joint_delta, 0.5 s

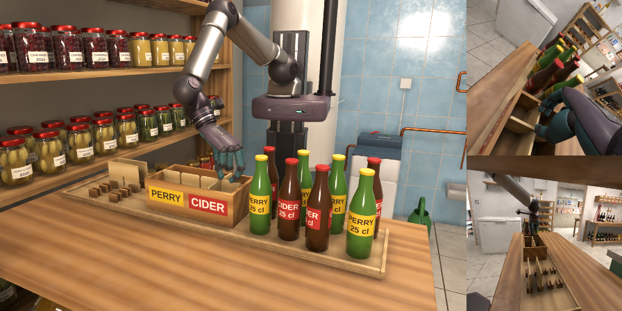R joints 30 61 27 72 17 51 -103, 627 -26 118, 3 -1 -100, 24 97 0, 23, tips 15 28 125, 24 66 126, 6 65 125, -10 40 66, -22 39 60. Torso joints 765. Camera 1388 251 410, -91 -31 -28, -32 95 0

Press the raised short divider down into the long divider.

R506463505510503521518499t498500500i500500499m500500500r500500500l501500500
